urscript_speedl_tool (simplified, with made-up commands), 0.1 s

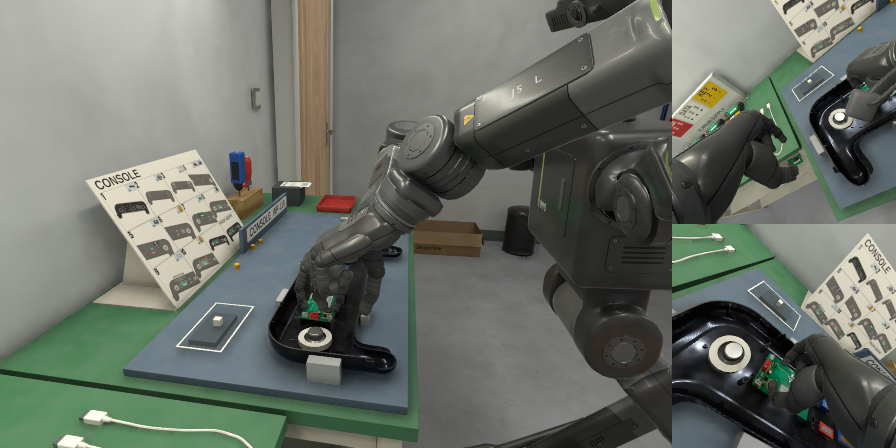R -28 385 661, -3 100 2, -99 -3 11, 27, tips 15 18 125, 16 75 126, 6 45 63, -10 43 56, -22 42 51. L 12 262 452, 0 100 0, 98 0 -18, 25, tips 15 -19 125, 15 -74 126, 7 -44 74, -10 -40 66, -21 -39 60. Base. Camera 428, 0 32 95, 100 -1 0

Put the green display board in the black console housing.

right: speedl(in_tool([0.012, -0.012, 0.001, 0.00, 0.00, 0.00]), a=5)
right: rq_move(223)
right: set_thumb([0.000, 0.000, 0.000])
right: set_index([0.000, 0.000, 0.000])
right: set_middle([0.000, 0.000, 0.000])
right: set_ring([0.000, 0.000, 0.000])
right: set_little([0.000, 0.000, 0.000])
left: speedl(in_tool([0.000, 0.000, 0.000, 0.00, 0.00, 0.00]), a=5)
left: rq_move(189)
left: set_thumb([0.000, 0.000, 0.000])
left: set_index([0.000, 0.000, 0.000])
left: set_middle([0.000, 0.000, 0.000])
left: set_ring([0.000, 0.000, 0.000])
left: set_little([0.000, 0.000, 0.000])
set_base([0.000, 0.000, 0.00])
